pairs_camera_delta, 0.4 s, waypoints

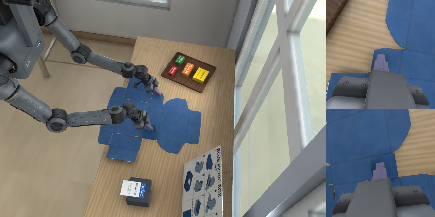R -75 111 1737, 47 50 73, -16 86 -48, 0. L -31 -91 1921, 46 57 68, -16 81 -57, 0. Base. Camera 2324, 4 -57 -82

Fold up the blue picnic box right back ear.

R: position x=+6 y=-28 z=+52 rotation rx=+0.2 ry=+0.2 rz=-0.1 | L: position x=-3 y=+4 z=+6 rotation rx=+0.0 ry=-0.4 rz=+0.3 grip=+1 | base forward=+0 left=+0 turn_left=+0.0
